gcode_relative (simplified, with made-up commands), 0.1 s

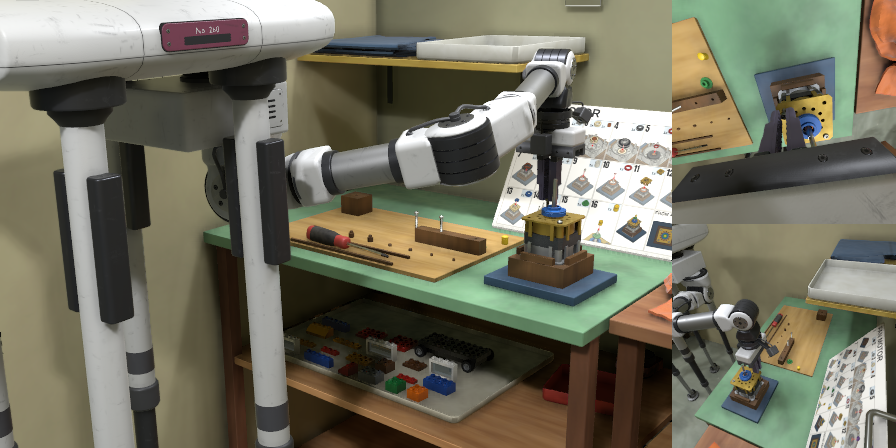R 698 -300 938, 0 0 -100, -3 -100 0, 8. Base. Camera -696 -983 1309, 73 62 -27, 64 -77 -2

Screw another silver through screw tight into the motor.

G91 G1 X0.4 Y0.4 Z-2.7 A-0.3 B0.0 C0.5 S0.0
